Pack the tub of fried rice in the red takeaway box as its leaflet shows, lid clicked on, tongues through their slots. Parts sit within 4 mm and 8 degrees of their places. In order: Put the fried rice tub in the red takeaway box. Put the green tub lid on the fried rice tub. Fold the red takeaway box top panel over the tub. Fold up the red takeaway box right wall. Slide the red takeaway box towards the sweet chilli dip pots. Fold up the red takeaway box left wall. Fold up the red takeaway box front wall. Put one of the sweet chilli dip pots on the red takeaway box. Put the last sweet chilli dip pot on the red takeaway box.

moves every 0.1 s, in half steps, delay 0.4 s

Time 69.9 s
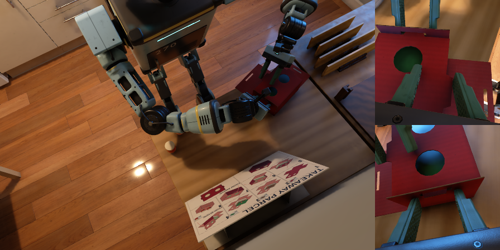C565 R546741380549571551572500431047e443717354 L551739400459569441432520571044e590680505

R503500503
hold
hold
hold
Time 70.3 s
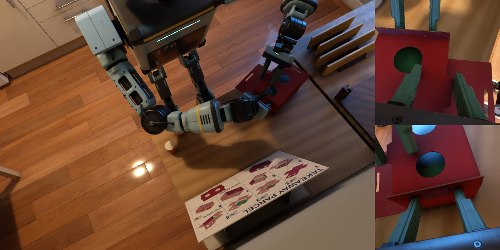C565 R547741381549571551572500431047e444717354 L551739400459569441432521571044e590680505

R492488492500502500503 L499496502500500500503
R483476481500504500500 L495488505
R480472476500514500500 L493476506
R482474475500524498504e465510483 L495468503
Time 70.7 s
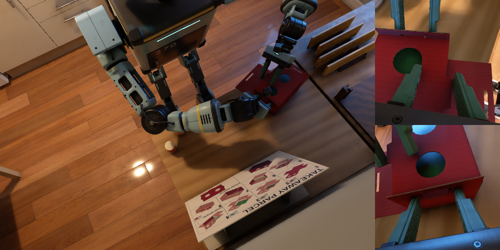C565 R547741381549571551572500431047e444717354 L551739400459569441432521571044e590680505

R487482480500532498500 L499462494500502502500
R494492485501536498500 L504458483501504504500
R496494484500536498500 L513462466503504503500
R494496485500536498505 L518472453503504505500
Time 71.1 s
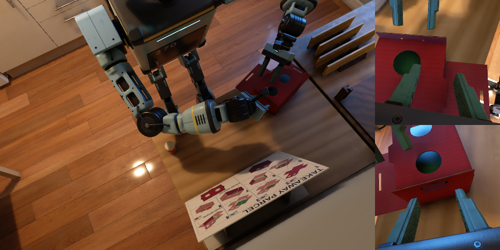C565 R544737378551571549569500427050e440716351 L550736401459569441432521571047e590679506

R495494487500538498500 L520480446504504507500
R495496487500538498500 L520486444504504507500
R495494487500536498500 L522490444501504506500e511542440
R492494485501536498505 L522492446501504506500e506536439
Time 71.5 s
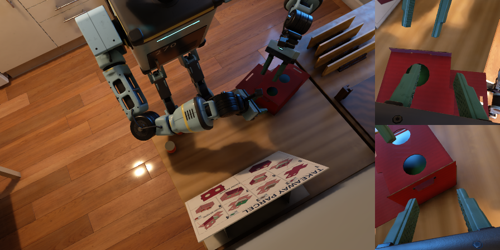C565 R542734373564570531545499411059e434719349 L552727395456569443434518573047e591681504

R492494485500538498500 L520492446503504505500e504534439
R492494485500538498500 L520494446503504505500e502530436
R492496485500536498500 L519496450503504505500e501524440
R492494485500536498503 L518496455501504506500
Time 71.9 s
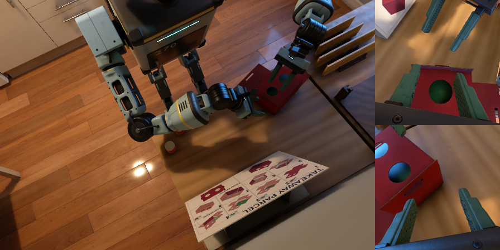C565 R541733370572569512518498402064e430721349 L556724383451568446435513575047e594692491

R491496488500538498500 L516498461501502504500
R491494488500538498500 L513498468501502504500
R491494486500536498500 L512498471501502504500
R489494486500536498500e518496506 L511498469503502503500
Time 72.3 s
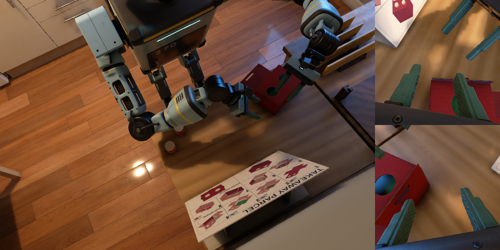C565 R539731367573568491489498401067e430724351 L560723372446567449438508578047e594698477

R489494486500538498500e519476492 L511498469502502501500
R488492484500538498500e521462483 L511498469500502502500
R489494486500536498500e523456482 L513498468501502504500
R489494486500536498500e525454486 L515498466501504504500
